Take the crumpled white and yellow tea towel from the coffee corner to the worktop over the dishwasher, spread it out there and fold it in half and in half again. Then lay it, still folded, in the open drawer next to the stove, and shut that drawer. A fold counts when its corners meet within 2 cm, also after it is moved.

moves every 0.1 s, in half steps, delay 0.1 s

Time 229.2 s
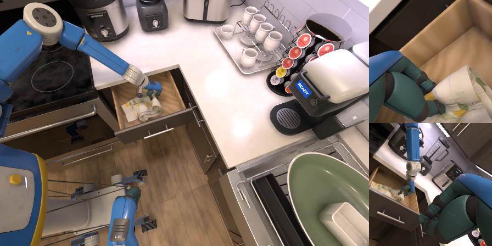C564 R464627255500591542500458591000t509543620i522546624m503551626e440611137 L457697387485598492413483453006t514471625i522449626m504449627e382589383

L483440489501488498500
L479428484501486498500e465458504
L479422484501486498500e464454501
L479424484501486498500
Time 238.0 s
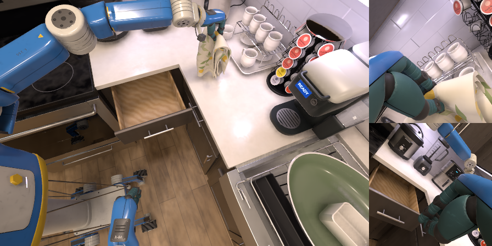C564 R464627255500591542500458591000t509543620i522546624m503551626e440611137 L534615407530593521424536446005t514468625i522448626m504448628e419578361

hold
hold
hold
hold
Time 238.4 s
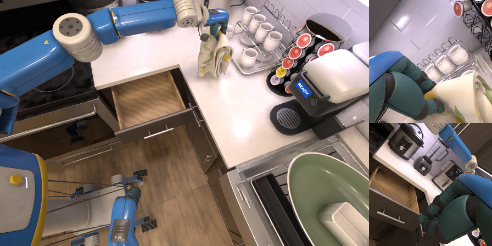C564 R464627255500591542500458591000t509543620i522546624m503551626e440611137 L536615408531593521424537446005t514468625i522448626m504448628e424581356

hold
hold
L493494496
hold
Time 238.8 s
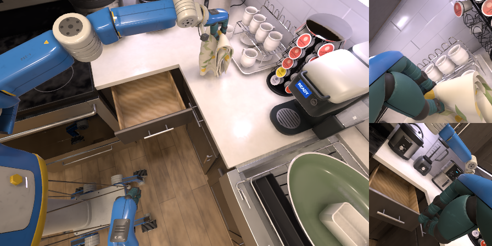C564 R464627255500591542500458591000t509543620i522546624m503551626e440611137 L536615408531593521424537446005t514468625i522448626m504448628e424581356

hold
hold
hold
hold
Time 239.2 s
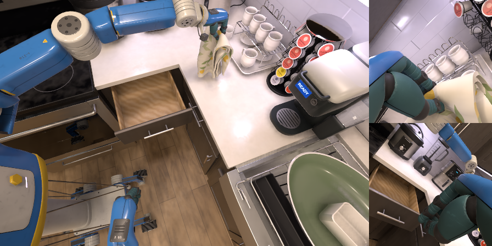C564 R464627255500591542500458591000t509543620i522546624m503551626e440611137 L535615408531593521424537446005t514468625i522448626m504448628e423580357

hold
hold
hold
hold
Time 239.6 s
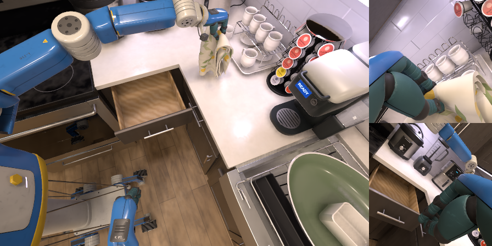C564 R464627255500591542500458591000t509543620i522546624m503551626e440611137 L535615408531593521424537446005t514468625i522448626m504448628e423580357

hold
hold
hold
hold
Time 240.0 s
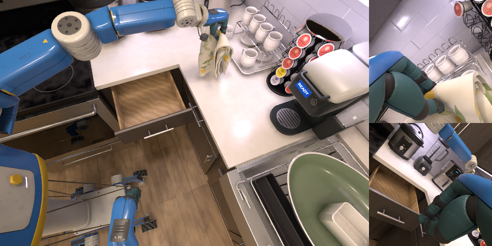C564 R464627255500591542500458591000t509543620i522546624m503551626e440611137 L536615408531593521424537446005t514468625i522448626m504448628e423580357

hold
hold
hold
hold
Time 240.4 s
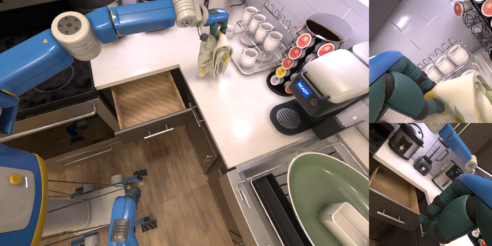C564 R464627255500591542500458591000t509543620i522546624m503551626e440611137 L535615408531593521424537446005t514468625i522448626m504448628e423580357

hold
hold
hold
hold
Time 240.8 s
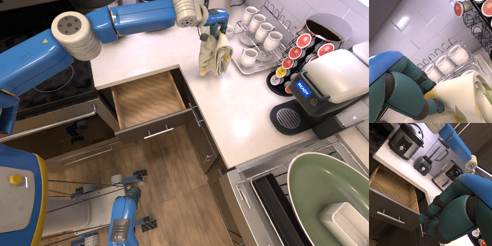C564 R464627255500591542500458591000t509543620i522546624m503551626e440611137 L536615408531593521424537446005t514468625i522448626m504448628e423580357

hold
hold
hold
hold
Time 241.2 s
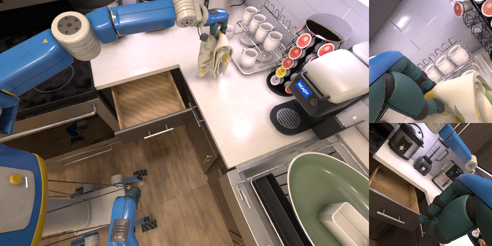C564 R464627255500591542500458591000t509543620i522546624m503551626e440611137 L535615408531593521424537446005t514468625i522448626m504448628e423580357

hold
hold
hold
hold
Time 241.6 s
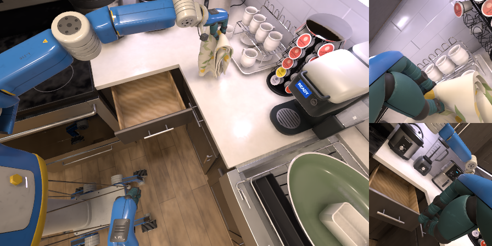C564 R464627255500591542500458591000t509543620i522546624m503551626e440611137 L536615408531593521424537446005t514468625i522448626m504448628e423580357

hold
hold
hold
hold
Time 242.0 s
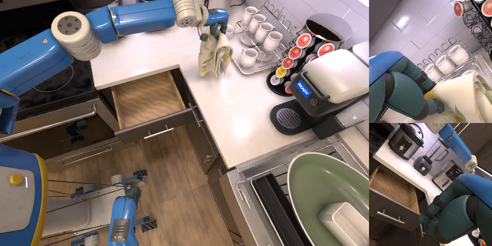C564 R464627255500591542500458591000t509543620i522546624m503551626e440611137 L535615408531593521424537446005t514468625i522448626m504448628e423580357

R500494504500506500500 L490504496501506498500
R501492510500510500500 L486512496501510498500
R502490515500512500500 L481518497501512498500
R502488515500514500500 L480518494500512500500
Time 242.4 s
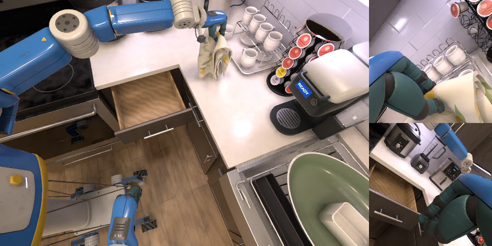C564 R464627256501591542504458591000t509543620i522546624m503551626e441610137 L534617407532593520422538450005t514468625i522448626m504448628e420580360

R502488515500514500500 L476518492500512500500i496530484
R503488514501516498500 L473516490500512500500
R503488514500516500500 L462514488500510500500
R502486515500516500500 L450512485498508499500
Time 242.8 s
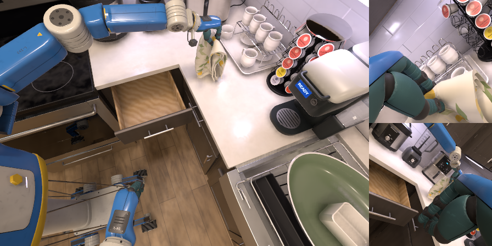C564 R466625259506591542513458590000t509543620i522546624m503551626e443609138 L530621406533593518418538456005t515468625i522447626m504448628e414581366

R502488515500516500500 L444510484498508499500e441482538
R503486514501516498500 L442510483500508500500
R503488511501514498500 L443512481500506500500
R502490508500510500500 L444514479500506500500
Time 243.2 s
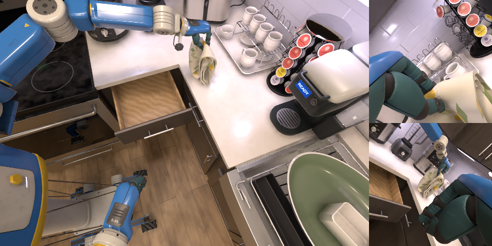C564 R467623262511591541523458588000t509543620i522546624m503551626e446609141 L520624403534593516416538461005t515468625i522447626m504448628e402578374

R501492506500508500500 L443516481499506502500
R502494504500506500500 L441518482
R499496502 L439520481498504503500
L440522479498504503500
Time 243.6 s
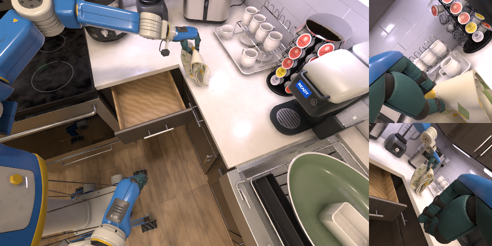C564 R468622264513591540528458586000t509543620i522546624m503551626e448610143 L508628399534593515415537463005t515468625i522447626m504449628e390577379

L440526479498504503500
L442528480498504503500
L443530481
L445534482499504502500
